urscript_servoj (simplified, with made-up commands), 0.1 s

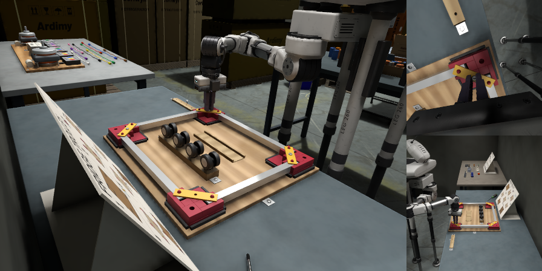R joints 93 92 -81 139 -82 94 -50, 528 -126 48, 0 0 -100, -99 -11 0, 9. Torso joints 552. Base. Camera 917 778 420, -34 -83 -45, -93 36 5
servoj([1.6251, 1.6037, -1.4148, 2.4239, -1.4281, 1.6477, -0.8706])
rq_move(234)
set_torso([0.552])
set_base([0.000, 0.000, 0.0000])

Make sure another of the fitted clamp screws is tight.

servoj([1.6256, 1.6055, -1.4145, 2.4238, -1.4268, 1.6463, -0.7838])
rq_move(255)
